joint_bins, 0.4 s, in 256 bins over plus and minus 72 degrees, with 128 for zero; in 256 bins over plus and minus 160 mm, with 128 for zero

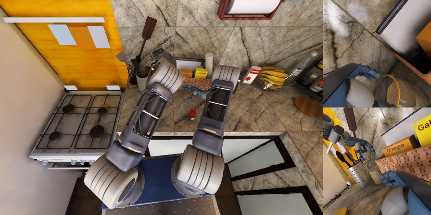R joints 29 70 -9 86 -94 -92 107, 699 -229 92, -17 97 -18, 98 17 0, 81, tips 13 -22 97, 18 100 98, 3 101 99, -10 101 95. L joints -39 63 -45 66 60 32 -27, 885 -88 154, 0 0 -100, -98 18 0, 60, tips 13 -4 105, 20 -76 105, 5 -77 105, -9 -34 55. Torso joints 680. Camera 135 -9 741, 58 -6 -81, -11 -99 0

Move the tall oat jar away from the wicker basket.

128 128 128 128 128 128 128 255 128 128 128 128 128 128 128 128 128 128 128 128 128 128 128 128 128 128 128 134 130 110 119 127 137 126 127 139 125 128 129 126 128
